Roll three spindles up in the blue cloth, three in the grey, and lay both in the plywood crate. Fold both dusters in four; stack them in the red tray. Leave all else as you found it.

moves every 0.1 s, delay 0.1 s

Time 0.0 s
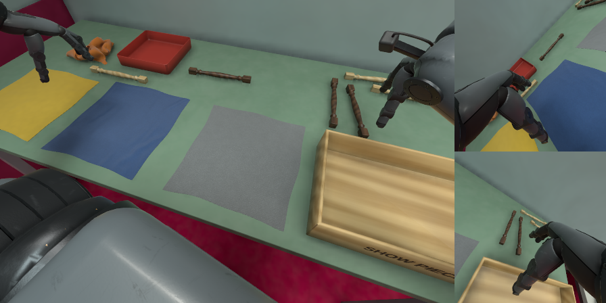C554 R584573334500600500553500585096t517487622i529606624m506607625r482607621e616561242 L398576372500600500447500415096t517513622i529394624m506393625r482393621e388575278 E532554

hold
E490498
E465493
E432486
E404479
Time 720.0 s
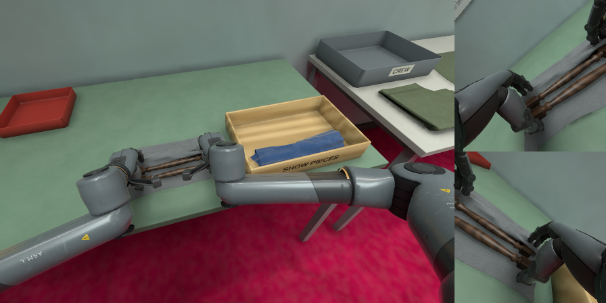C549 R486625353493597525473474593070t516504624i528590625m506590624r484590621e584581297 L436626338493597525526526407070t517497624i527410625m506410625r484410621e379584241 E500549

R498499505 L499500504
R498499505 L499500505
R499500505 L499500505
R499501506 L499500505
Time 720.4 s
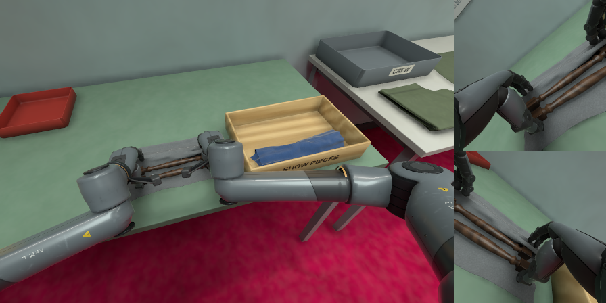C549 R485625355493597525473474593070t516504624i528590625m506590624r484590621e583581297 L436626340493597525527526407070t517497624i527410625m506410625r484410621e380584242 E500549

R499500505 L499499504
R499500505 L498499504
R499500505 L498500505
R498500505 L499500505
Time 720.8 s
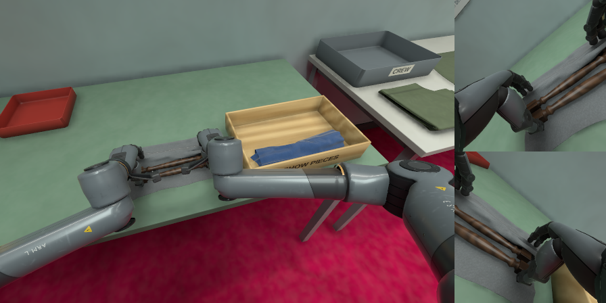C549 R485625358493597525474474593070t516504624i528590625m506590624r484590621e582581298 L435626342493597525526526407070t517497624i527410625m506410625r484410621e380585243 E500549

R498499506 L499500505
R498499506 L499500504
R499500504 L499500503
hold
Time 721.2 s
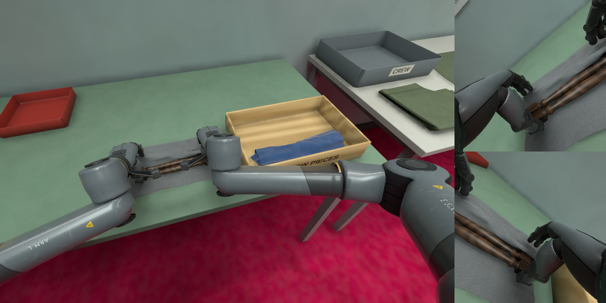C549 R484625360493597525473474593070t516504624i528590625m506590624r484590621e581581299 L434626344493597525526526407070t517497624i527410625m506410625r484410621e380585244 E500549

hold
hold
R500499500t500504500i499494500m500495500r500495500 L500499500t500495500i500505500m500505500r500505500
R500498499 L500498499
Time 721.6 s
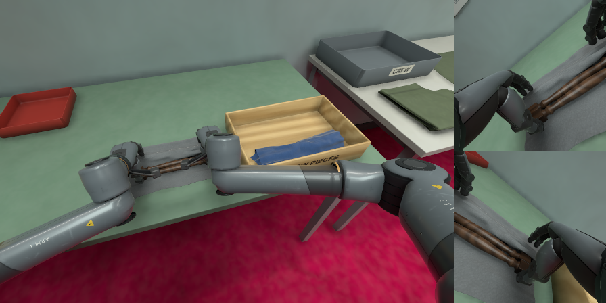C549 R484625361493597525473474593070t516504624i528590625m506590624r484590621e581581299 L434626344493597525526526407070t517497624i527410625m506410625r484410621e380585244 E500549

R501495498t500504500i499495500m500495500r500495500 L500495498499500500500t500495500i500505500m500505500r500505500
R502493498499500499500t500504500i500497500m500497500r500497500 L500493497498500499500t500498500i500501500m500501500r500503500
R503490499497500499500t500499500i500499500m500499500 L499491498497500499500t500494500i500503500m500502500
R504488500495500499500t500504500i500497500m500499500 L498489499495500499500t500499500i500501500m500501500
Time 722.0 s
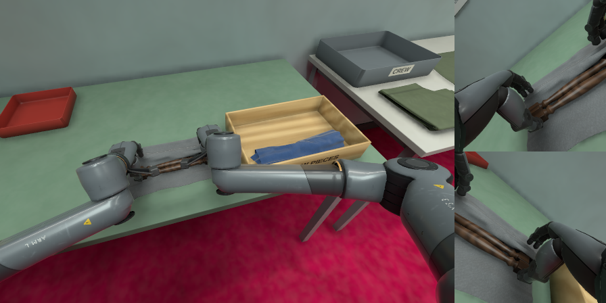C549 R484624360493597524473475593060t517508624i527584625m506585625r484584621e581580299 L434624344493597524527525407060t517492624i527415625m506415625r484416621e380584244 E500549

R505488503493500498500t500501500i500499500m500499500e501485507 L496487500493500498500t500494500i500504500m500503500e495487507
R505488506491500497500t500502500i500499500 L494488502492500498500t500501500i500501500m500501500e495485509
R505490509489500496500i500501500 L491491506489500497500t500501500
R505493512488500496500 L489494510487500496500i500499500
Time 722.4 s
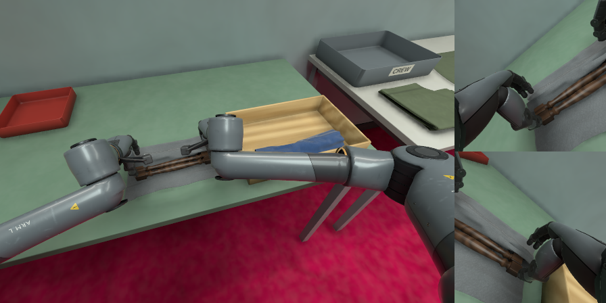C549 R486618361496599514473485595056t517510624i527582625m506583625r484584621e582574301 L432619343496599514527515405053t517487624i527418625m506417625r484416621e378579247 E500549

R505495515487500496500 L488497513486500496500
R505497517486500496500 L487499514486500496500
R505498516486500496500 L488499514487500496500
R504498513488500497500 L490500511488500497500
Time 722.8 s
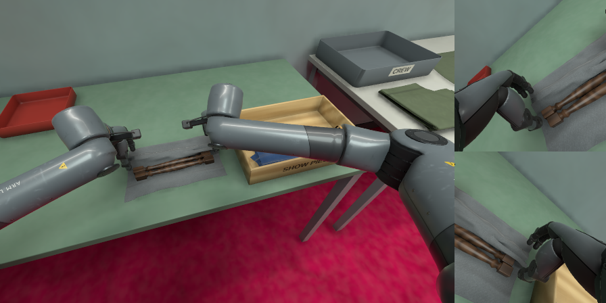C549 R489616366502600494473506596057t517510624i527583625m506583625r484584621e577568305 L427617348502600494528493404056t517489624i527418625m506417625r484416621e378576254 E500549

R502498509492500498500 L493500508492500498500
R502499505496500499500 L496499505496501498500
R501499502498500499500 L498499502498500499500
hold
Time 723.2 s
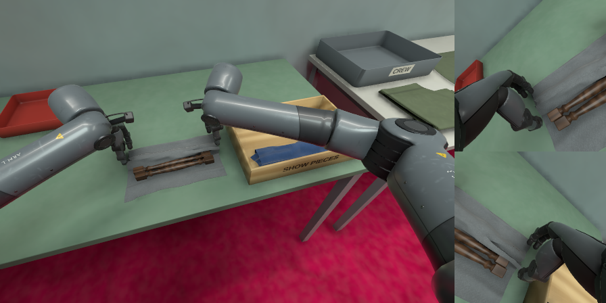C549 R490616370505598481473520594057t517510624i527583625m506583625r484584621e572566307 L424617351506598480526480406056t517489624i527417625m506417625r484416621e380575259 E500549

hold
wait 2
Rt500502500i500499500m500499500r500498500
R500501500502500500500t500504500i500498500 L500501500501500501500
R500503500503500500500t500501500i500499500r500499500 L500502500503500501500
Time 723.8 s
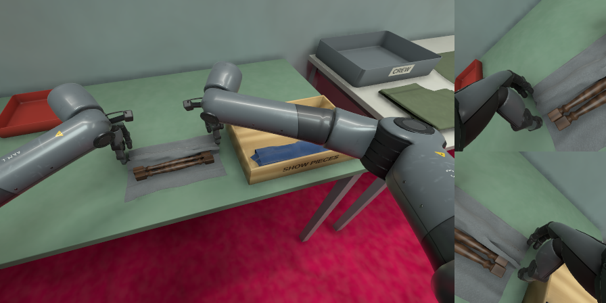C549 R490616370506598480473521594056t517510624i527582625m506583625r484583621e571565308 L424617351506598480527479406056t517489624i527417625m506417625r484416621e380575260 E500549

R501505499505500499500 L500503500505500501500
R501505499506500499500 L500504500505500501500
R501505499506500499500 L501504500505500502500
R501506499506500499500 L501504500505500502500
